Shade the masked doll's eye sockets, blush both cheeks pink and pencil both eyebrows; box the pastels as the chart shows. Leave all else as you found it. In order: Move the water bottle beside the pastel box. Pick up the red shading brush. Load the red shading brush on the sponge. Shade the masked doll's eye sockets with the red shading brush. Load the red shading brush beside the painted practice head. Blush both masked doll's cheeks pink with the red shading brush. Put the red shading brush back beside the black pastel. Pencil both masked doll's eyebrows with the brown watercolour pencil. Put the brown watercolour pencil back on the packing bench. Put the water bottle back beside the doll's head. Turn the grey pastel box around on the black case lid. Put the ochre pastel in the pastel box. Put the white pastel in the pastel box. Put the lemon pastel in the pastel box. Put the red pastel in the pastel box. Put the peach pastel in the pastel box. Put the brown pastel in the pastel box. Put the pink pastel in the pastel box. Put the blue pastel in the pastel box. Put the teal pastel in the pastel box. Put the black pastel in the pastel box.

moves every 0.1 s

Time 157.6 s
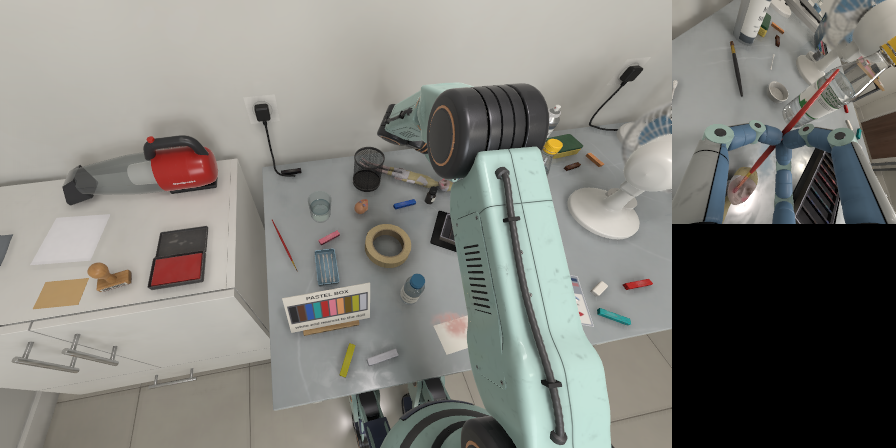C556 R590633388588547496503486401001t500489632i504505632m493504632e542554320 E490556

R501500500
R498500501
R499500501
R502500500
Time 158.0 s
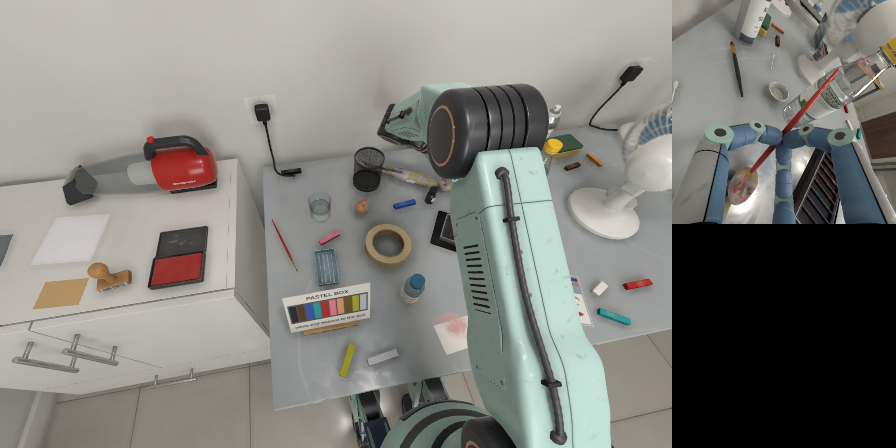C556 R591633388588547496503486401001t500489632i504505632m493504632e542554320 E490556

R501500500
R498501501
R499501501
R502500500
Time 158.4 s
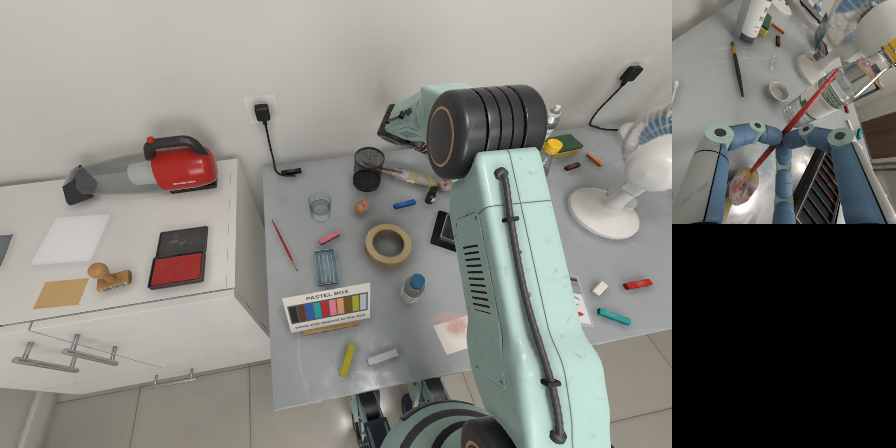C556 R590633388588547496503486401001t500489632i504505632m493504632e542554320 E490556

hold
hold
hold
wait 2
R499498501
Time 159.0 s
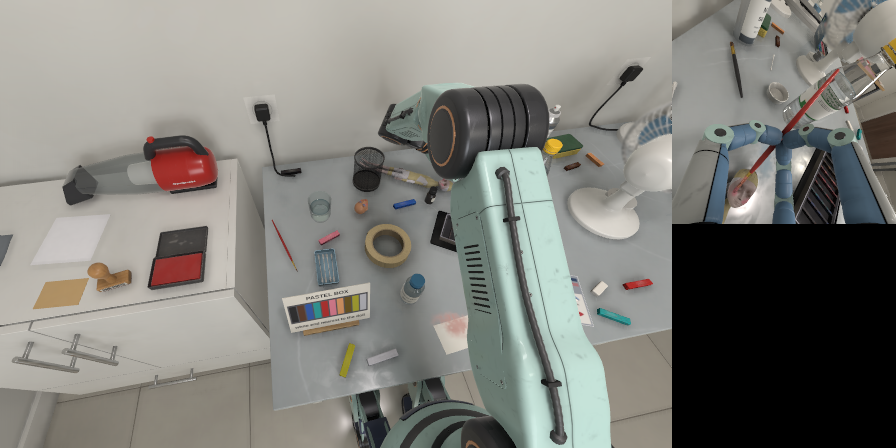C556 R591633388588547496503486401001t500489632i504505632m493504632e542554320 E490556

R500497502
R507496506
R514496510
R516497512
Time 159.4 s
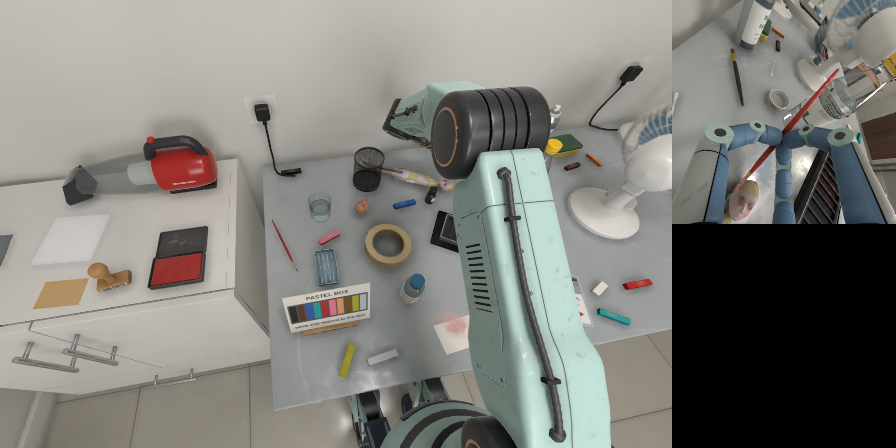C556 R594631391588547496503486401001t500489632i504505632m493504632e544555321 E490556

R513498510
R507499506
hold
R501500500
hold
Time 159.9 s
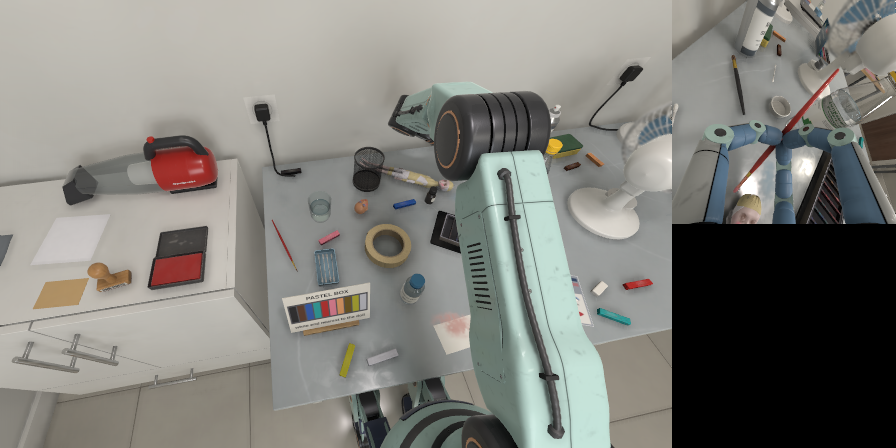C556 R597631394588547496503486401001t500489632i504505632m493504632e546557322 E490556

hold
hold
R498489500
R494479499503502502500
R481482494511507506500
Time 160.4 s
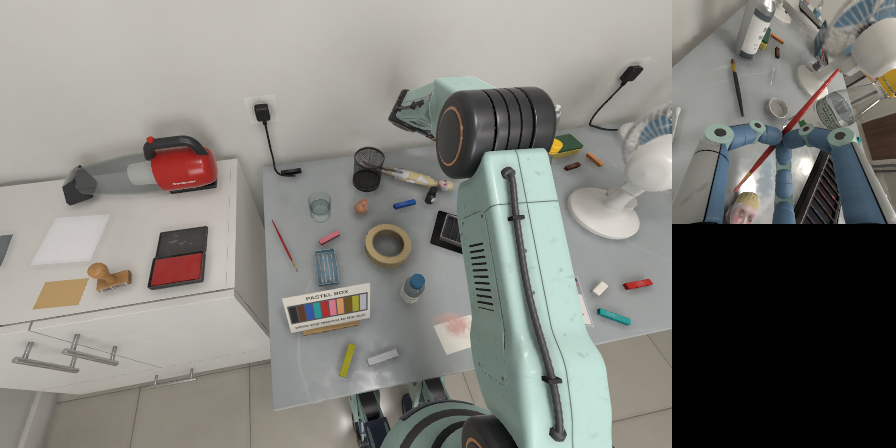C556 R596627393587548496502488401001t500489632i504505632m493504632e545554320 E490556

R466490489518513510500
R456495485522518513500
R455497482522521513500
R453498480522523514500
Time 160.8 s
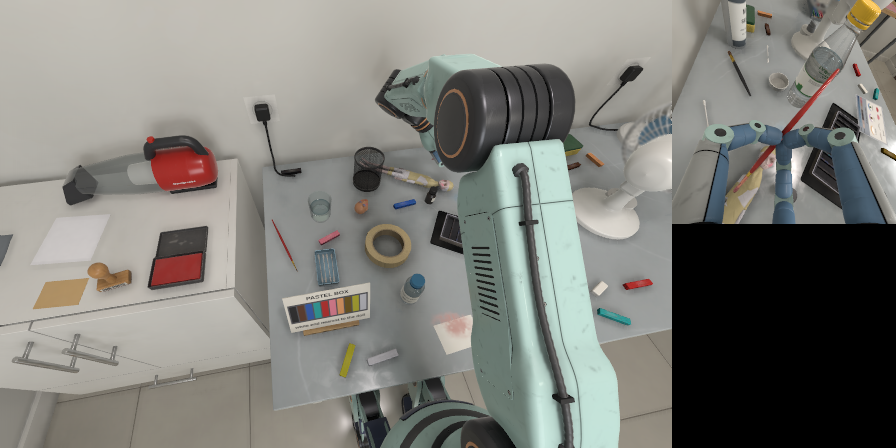C556 R579624387577564493478516404001t500489632i504505632m493504632e541545315 E490556

R452499479522524514500
R453499482520525513500
R453499484518526513500
R454500488517527513500
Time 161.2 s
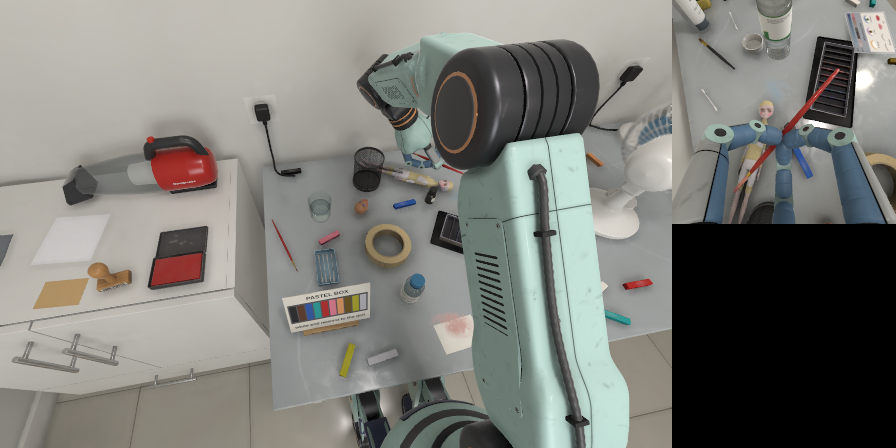C556 R559624379560580491442535427001t500489632i504505632m493504632e537537309 E490556

R453499492516528513500
R453500496514529513500
R451500500512530513500
R451500505510531513500
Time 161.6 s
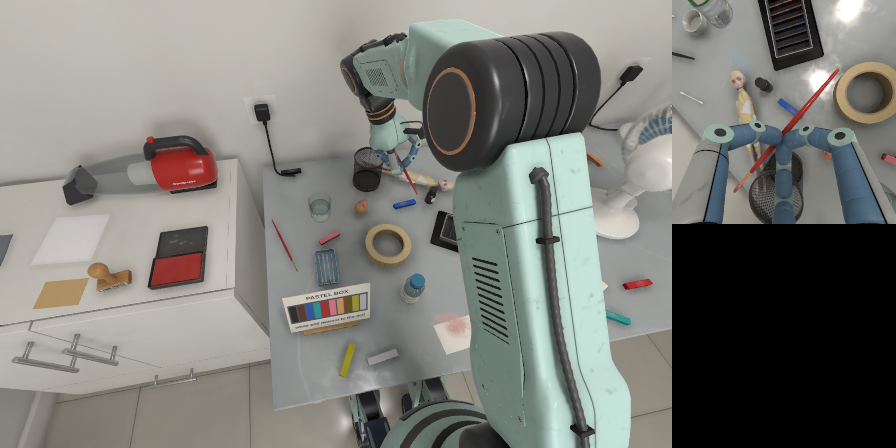C556 R537624377539591488412533466001t500489632i504505632m493504632e534536307 E490556

R451500509509531513500
R452500513507531512500
R451500517506531512500
R451501520504532512500
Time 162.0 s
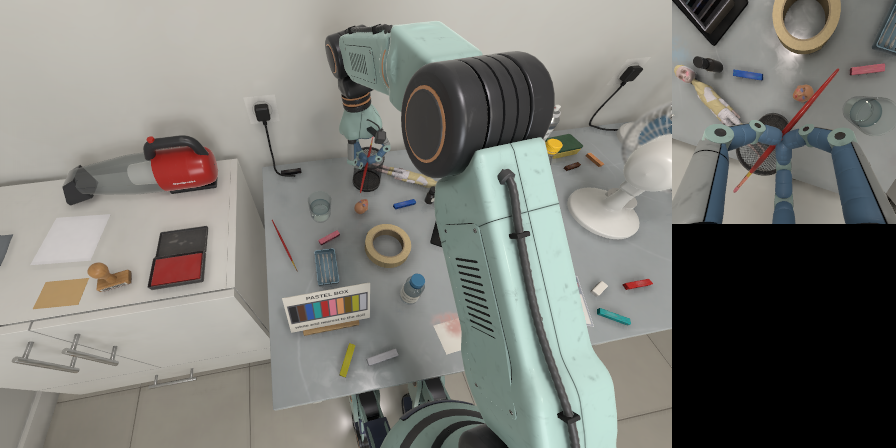C556 R516624382516598487403518513001t500489632i504505632m493504632e531542311 E490556

R450501521502533512500
R452503521500532512500
R454507520499531511500
R462520516499526509500
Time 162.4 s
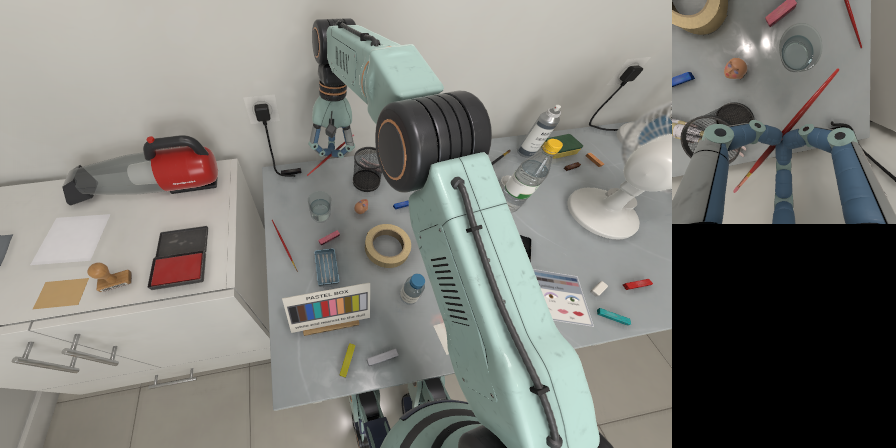C556 R494625391493599485418503557001t500489632i504505632m493504632e526557318 E490556

R468535512498520508500
R480545506499513506500
R489551503499507503500
R495543501500503501500
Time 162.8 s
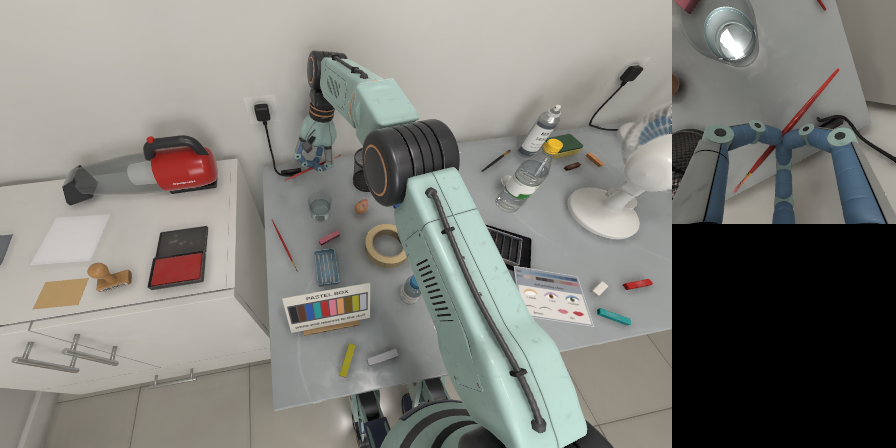C556 R484642394482597486432499573001t500489632i504505632m493504632e523569322 E490556

R497534500500502501500
R499524499
R501519500
R501511501
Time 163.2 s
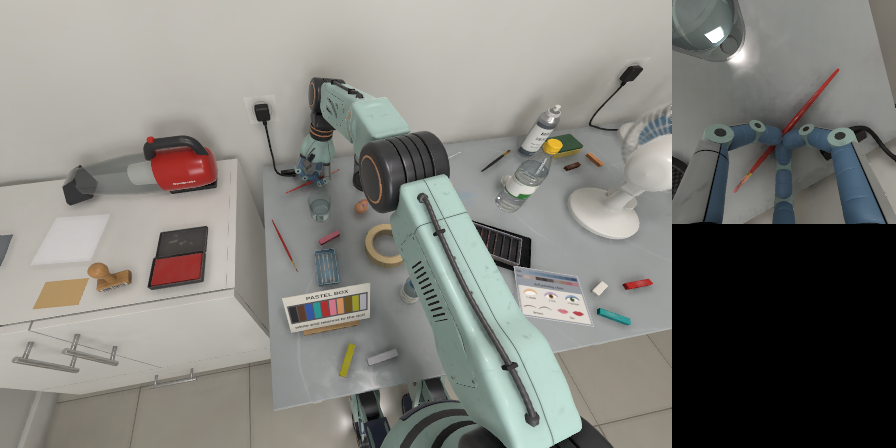C556 R483653394481597486434498575001t500489632i504505632m493504632e523574323 E490556

R500504500
hold
hold
hold
R500501500
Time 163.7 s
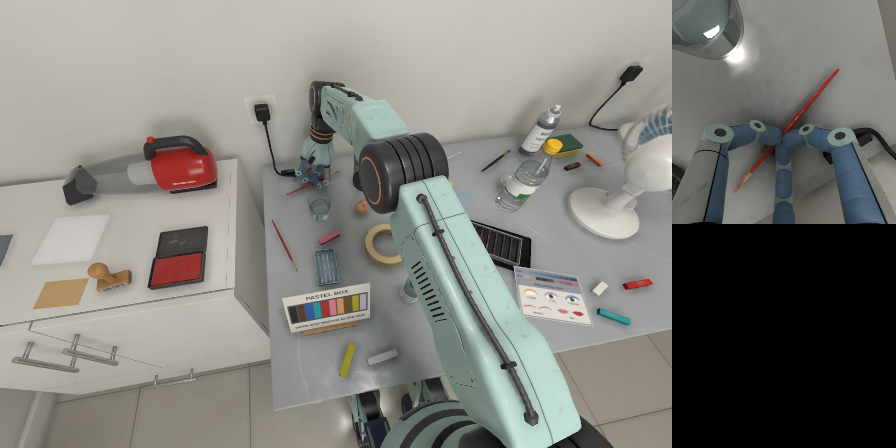C556 R483655394481597486433498575001t500489632i504505632m493504632e523574323 E490556

R500502500
R500503500
R500503500
R500500500
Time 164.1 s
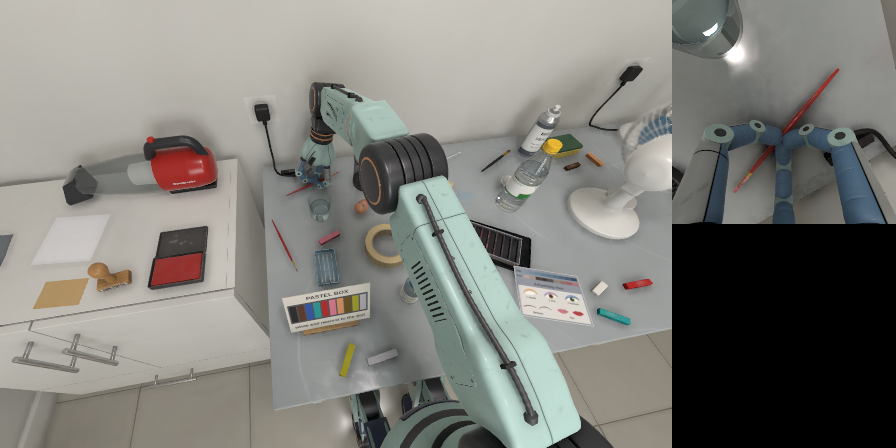C556 R483656394481597486433498575001t500489632i504505632m493504632e523574324 E490556

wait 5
Rt500511492i487490487m515492487
Rt500505497i494495495m507496495
Rt500499500i501500500m499500500
Rt500497500i502501500m498501500
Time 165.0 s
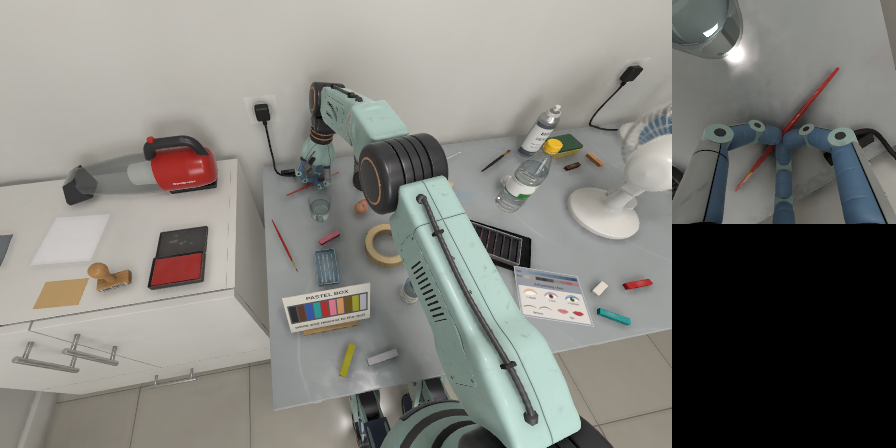C556 R483656394481597486433498575002t500488633i504505633m493504632e523574324 E490556

Rt500495500i504502500m496502500
Rt500488501i511506499m490506500
Rt500492500i511505500m490506501
Rt500497500i509503500m490506501
